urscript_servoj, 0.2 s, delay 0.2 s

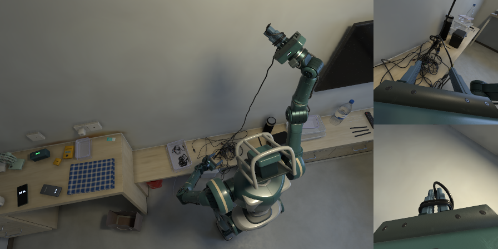R joints 153 5 -22 28 50 -63 -74, 367 -126 1364, 80 46 39, -24 -35 90, 9. L joints 29 30 -76 71 -30 23 61, 415 10 198, 27 -88 -40, -96 -29 0, 70. Torso joints 405. Base. Camera -215 414 1998, 48 -15 -86, -40 -91 -7
servoj([2.6647, 0.0812, -0.3885, 0.4903, 0.8706, -1.0966, -1.2980]) # right
rq_move(235) # right
servoj([0.5004, 0.5193, -1.3299, 1.2317, -0.5237, 0.4059, 1.0683]) # left
rq_move(93) # left
set_torso([0.405])
set_base([0.000, 0.000, 0.0000])

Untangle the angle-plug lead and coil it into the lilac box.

servoj([2.6669, 0.0805, -0.3880, 0.4859, 0.8716, -1.0969, -1.3010]) # right
rq_move(255) # right
servoj([0.5225, 0.5001, -1.3166, 1.2048, -0.5683, 0.4930, 1.0909]) # left
set_base([0.000, 0.000, -0.0001])
